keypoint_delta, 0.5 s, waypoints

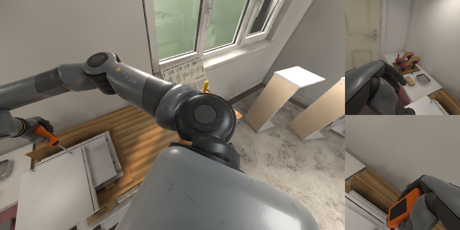R -565 460 272, -3 100 1, -55 -2 84, 34, tips 3 23 122, 26 70 124, 6 77 125, -14 68 121. L -499 348 -25, -26 71 66, 93 0 37, 49, tips 17 -14 124, 27 -80 125, 6 -80 125, -16 -81 121. Base. Head -64 49. Camera 1486, 0 76 65, 100 0 0

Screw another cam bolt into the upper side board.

R499486503493499510511501486t516534490i498481494m500486497r500500501 L496501502505500502497501499t500500500i500501500m500499500r500500500 B500500500 E500500
